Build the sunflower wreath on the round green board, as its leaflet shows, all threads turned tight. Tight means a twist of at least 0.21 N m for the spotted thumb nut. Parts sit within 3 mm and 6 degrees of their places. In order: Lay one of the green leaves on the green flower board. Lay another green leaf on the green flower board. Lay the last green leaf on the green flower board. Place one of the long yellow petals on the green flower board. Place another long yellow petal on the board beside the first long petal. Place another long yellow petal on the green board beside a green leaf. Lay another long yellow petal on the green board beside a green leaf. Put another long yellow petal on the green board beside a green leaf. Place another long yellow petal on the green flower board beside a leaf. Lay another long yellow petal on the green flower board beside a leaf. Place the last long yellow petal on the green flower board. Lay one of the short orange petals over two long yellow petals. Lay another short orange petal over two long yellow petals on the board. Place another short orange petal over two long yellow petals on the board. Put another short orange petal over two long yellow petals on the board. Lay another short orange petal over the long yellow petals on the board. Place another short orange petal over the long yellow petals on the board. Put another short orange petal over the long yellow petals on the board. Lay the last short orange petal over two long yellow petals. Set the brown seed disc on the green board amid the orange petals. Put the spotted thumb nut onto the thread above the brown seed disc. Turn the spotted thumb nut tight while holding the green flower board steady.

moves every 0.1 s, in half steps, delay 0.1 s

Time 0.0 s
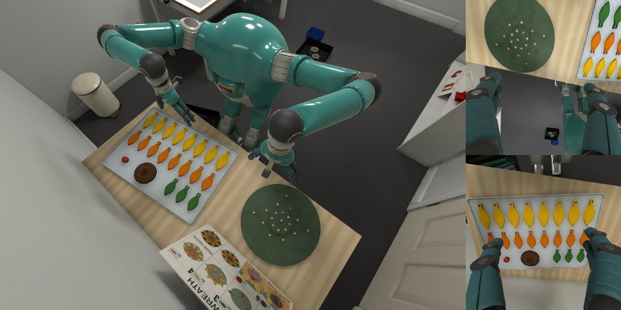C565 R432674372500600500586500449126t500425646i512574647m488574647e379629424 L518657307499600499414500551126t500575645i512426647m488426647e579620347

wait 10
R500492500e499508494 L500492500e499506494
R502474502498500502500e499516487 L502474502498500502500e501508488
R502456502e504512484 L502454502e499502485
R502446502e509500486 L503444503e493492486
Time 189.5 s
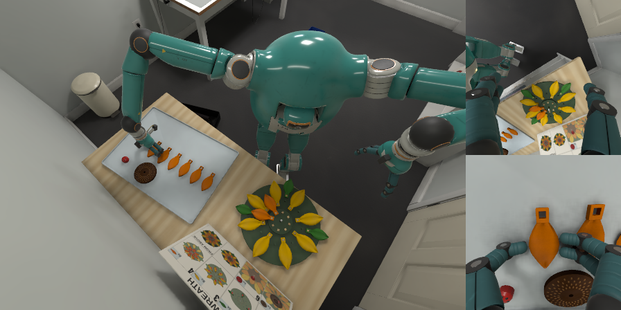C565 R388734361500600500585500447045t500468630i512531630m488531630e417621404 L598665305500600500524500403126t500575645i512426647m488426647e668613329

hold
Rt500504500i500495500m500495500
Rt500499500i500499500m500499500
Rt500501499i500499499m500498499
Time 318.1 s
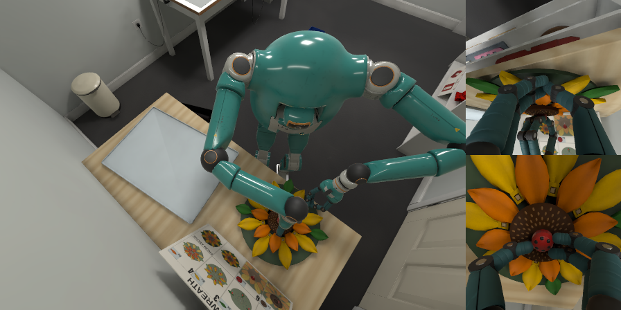C565 R536723277500600500543500590024t500476630i512521632m488515629e473666318 L566727293453585475545499411000t500508644i512500643m488498646e663652316

R497502503500412500500t500497499i500504499m500508501
R498502502500394500500t500500499i500502499
R498502500500400500500m500505501
R498502500502438500500
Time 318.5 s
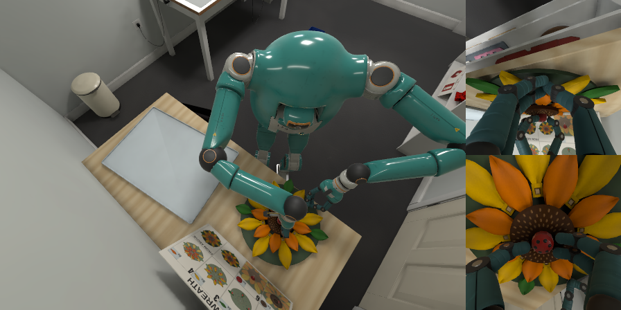C565 R535723277500600499489501599034t500473629i512525631m488522629e472664318 L566727293453585475545499411000t500508644i512500643m488498646e663652316

R498502500502476500500
Rm500501501
hold
hold
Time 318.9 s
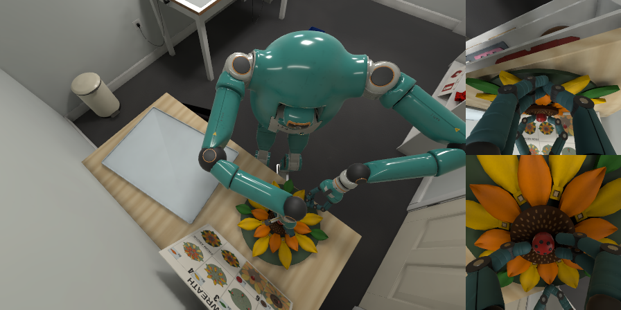C565 R535724277500600500461500592034t500474629i512525631m488525631e472663317 L566727293453585475545499411000t500508644i512500643m488498646e663652316

hold
Rt500509500i500491500m500492500
Rt500502500i500498500m500499500 Lt500499500
Rt500505498i500496498m500496498
Rt500509495i500494496m500494496
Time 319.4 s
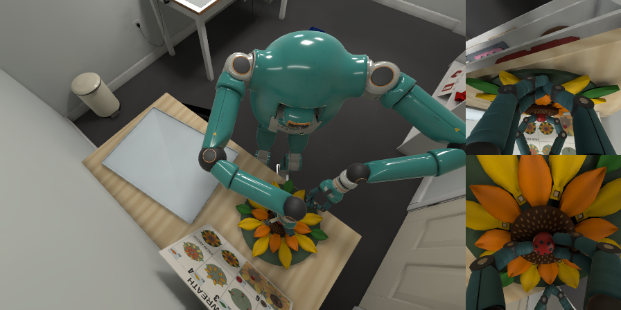C565 R535724277500600500462500592027t500477629i512521631m488521631e472663317 L566727293453585475545499411000t500508644i512500643m488498646e663652316

R500500500t500512493i500491495m500491495
Rt500511494m500493497
Rt500513494i500489496m500491497
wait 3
R500500500498520500500
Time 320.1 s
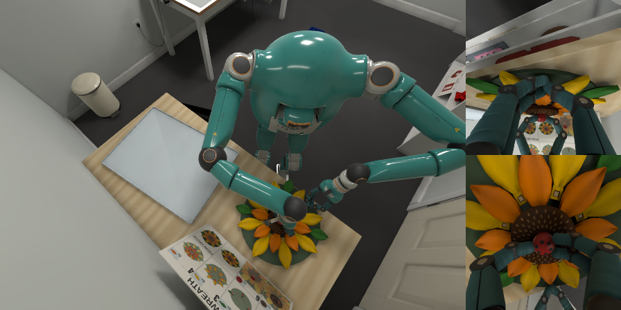C565 R535724277500600500462500592023t500479629i512520630m488519629e472663317 L566727293453585475545499411000t500508644i512500643m488498646e663652316

R500500500498538500500
R500500498500546500500
R500500498500546500500
R502502500500530500500
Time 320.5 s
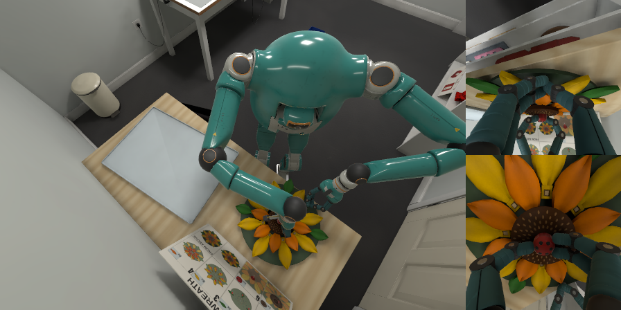C565 R535724277499600500486500599024t500479629i512520630m488520630e472663317 L566727293453585475545499411000t500508644i512500643m488498646e663652316

R502502500500514500500
Rm500489495
hold
Rt500510495i500492496m500492496
Rt500503499i500497499m500497499
Rt500499500i500501500m500501500
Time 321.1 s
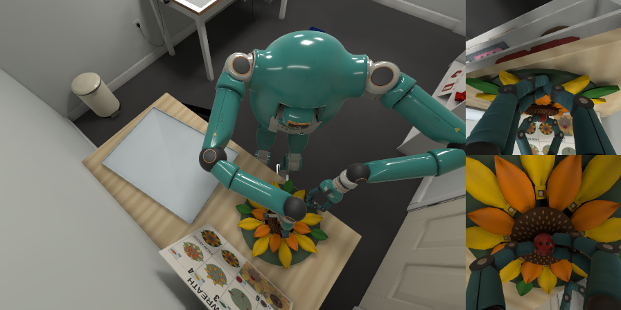C565 R535724277499600500495500600024t500479629i512520630m488520630e472664317 L566727293453585475545499411000t500508644i512500643m488498646e663652316

Rt500498500i500502500m500502500
Rt500497500i500504500m500504500
Rt500496500i500505500m500505500
Rt500493502i500506500m500506501
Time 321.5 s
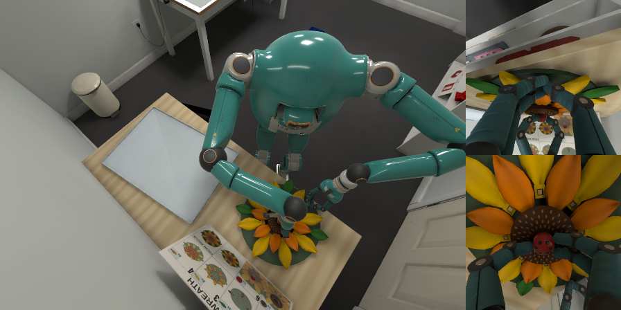C565 R535724277499600500496500600028t500476629i512522631m488522630e472664317 L566727293453585475545499411000t500508644i512500643m488498646e663652316

Rt500495500
hold
Rt500500499
Rm500501500
hold
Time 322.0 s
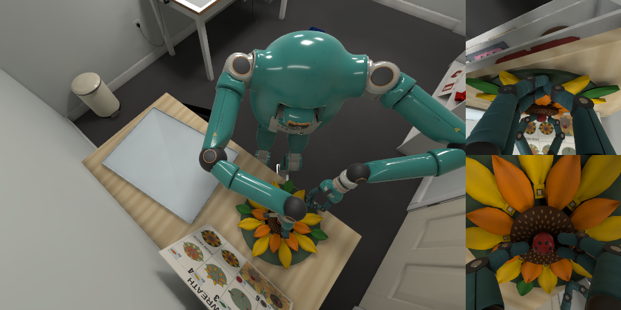C565 R535724277500600500496500600040t500471629i512528631m488528631e472664318 L566727293453585475545499411000t500508644i512500643m488498646e663652316

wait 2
R500484498t500494503i500508505m500508505 L504494501t500501500i500495503m500499500
R500464500500498500500t500491509i500513512m500513512 L504474501t500508501i500487504m500491501
R492440508500492498500t500489511 L503444503503500497500t500516501i500480503m500484501e504452499
R481424520500484500500 L508424508504500493500t500516500i500481501m500481500e502436500
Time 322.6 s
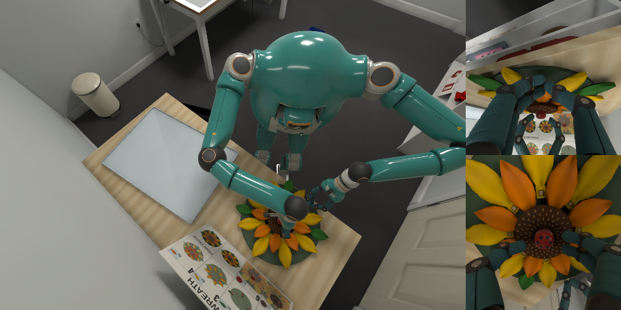C565 R535719277500600500495500600057t500464635i512538639m488538639e472662317 L566724293453585476545500411003t500512645i512492646m488494646e664650317

R462410539500470500500t500496505 L517410516507500485500t500510500e503426505
R443406559500452500500t500497502 L528404523512500476500i500494500e499422506
R421416578500434498500t500499500 L538414533517500469500e491426504
R407432594502422498500t500501499 L542430540521500464500
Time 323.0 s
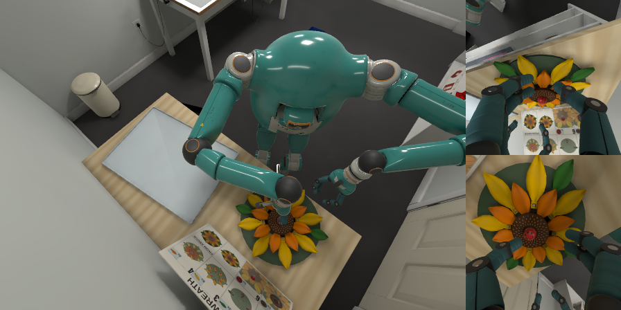C565 R525699287500600499467501594067t500457642i512541643m488541643e461653320 L571704297465592481546499411031t500525645i512476647m488478646e664635317

R402452598504420501500 L546450541522500460500
R404464595502422500500t500500499 L544462539519500461500t500499500i500501499
R420480580502432500500t500499500 L538478531518500467500
R438490564502446500500 L529488525514500474500i500501500
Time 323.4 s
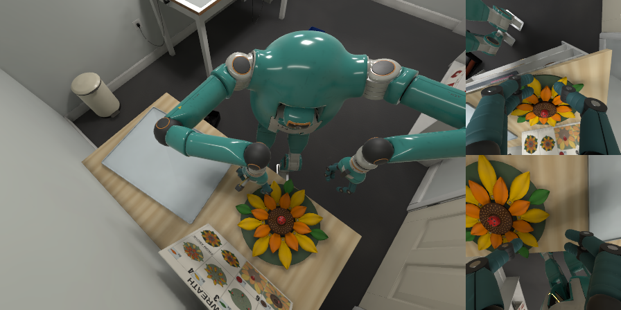C565 R505689307501600499422501562066t500458641i512541643m488541643e439646334 L581694306491599495546500411031t500525645i512477646m488477646e661625317

R465498535502470500500 L517496514507500485500
R489500512502490500500 L505500503503500495500
L502502500
hold
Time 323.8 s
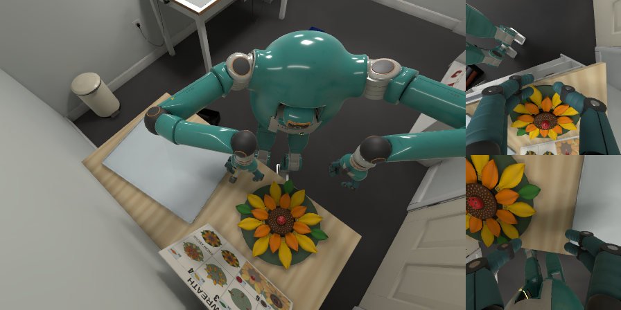C565 R499688313500600499411501546067t500458641i512541643m488541643e430644343 L585693309500600500546500411030t500524645i512477647m488477646e659623315

hold
hold
hold
hold
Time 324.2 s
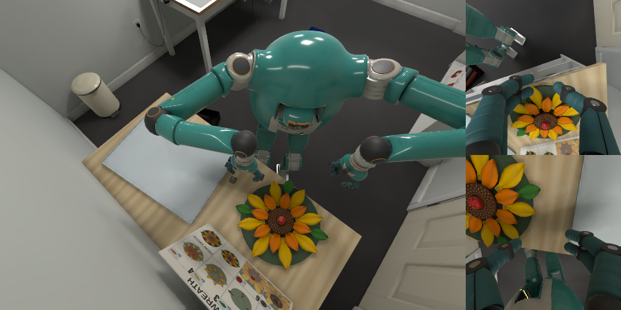C565 R499689313500600500411500546067t500457641i512541643m488541643e430644342 L585694309500600500546500411030t500524645i512477647m488477646e659623315

hold
hold
hold
hold
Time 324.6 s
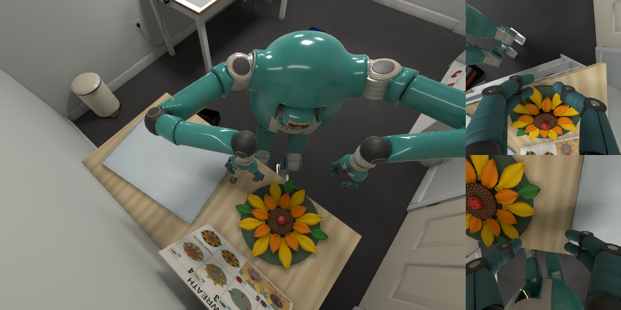C565 R499689313500600500411500546067t500457641i512541643m488541643e431644342 L585694309500600500546500411030t500524645i512477647m488477646e659623315

done
